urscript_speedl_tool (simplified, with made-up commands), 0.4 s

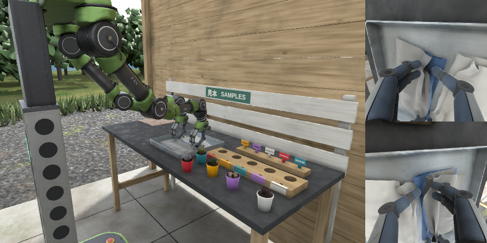R 75 480 1330, -28 94 -20, -75 -34 -56, 20, tips 0 -19 145, 12 17 146, -12 18 146. L -41 479 1471, -28 94 -21, 75 35 56, 20, tips 0 19 145, 12 -18 146, -12 -18 146. Base. Camera 1320, 0 25 97, 100 1 0

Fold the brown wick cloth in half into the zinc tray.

right: speedl(in_tool([0.000, -0.008, -0.037, 0.06, 0.00, 0.00]), a=5)
right: rq_move(215)
right: set_thumb([0.000, 0.000, 0.000])
right: set_index([0.000, 0.000, 0.000])
right: set_middle([0.000, 0.000, 0.000])
left: speedl(in_tool([0.000, 0.007, -0.036, -0.06, 0.00, 0.00]), a=5)
left: rq_move(214)
left: set_thumb([0.000, 0.000, 0.000])
left: set_index([0.000, 0.000, 0.000])
left: set_middle([0.000, 0.000, 0.000])
set_base([0.000, 0.000, 0.000])
